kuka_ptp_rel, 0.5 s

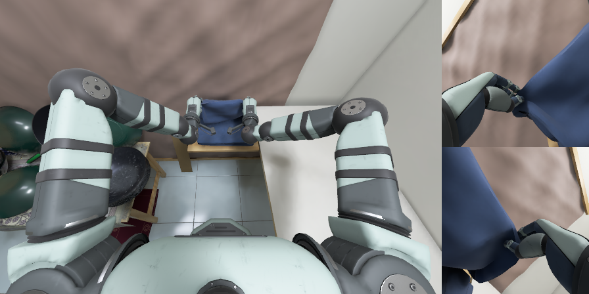R joints 104 21 41 99 -8 78 -59, 658 -122 154, 78 -15 -61, 62 3 78, 0, tips 22 37 103, 17 52 107, 6 45 105, -11 40 102. L joints 117 9 29 104 16 73 -11, 641 93 171, 78 -6 -63, -63 -2 -78, 0, tips 13 -38 103, 19 -50 106, 2 -47 105, -11 -42 102. Torso joints 648. Base. Head 0 57. Camera 125 0 627, 54 0 -84, 0 -100 0

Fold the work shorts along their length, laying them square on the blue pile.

R: PTP_REL {A1 0.00, A2 -3.40, A3 -6.58, A4 3.10, A5 -3.40, A6 5.34, A7 3.61}
L: PTP_REL {A1 -3.65, A2 -0.13, A3 -0.30, A4 3.43, A5 0.10, A6 6.89, A7 0.48}
